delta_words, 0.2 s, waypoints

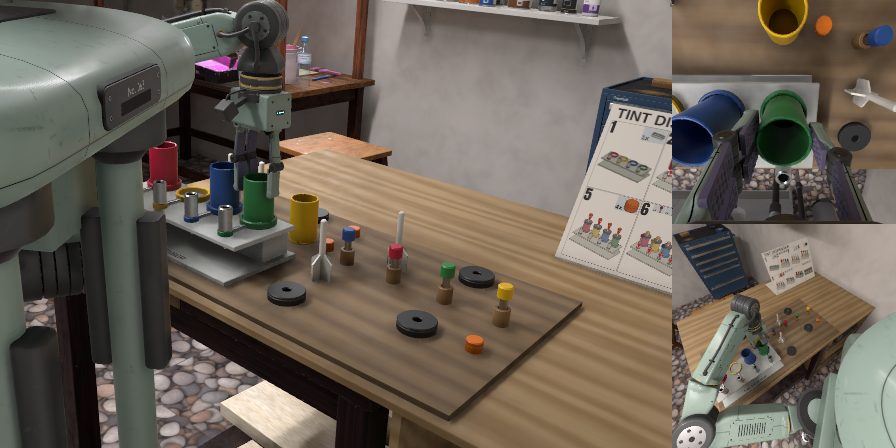R -102 355 1075, 0 100 0, 77 0 -64, 48. Base. Camera 498, 2 36 93, 100 -6 0

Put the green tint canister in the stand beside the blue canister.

R down 1 tipaway 0 open 10 B500500500
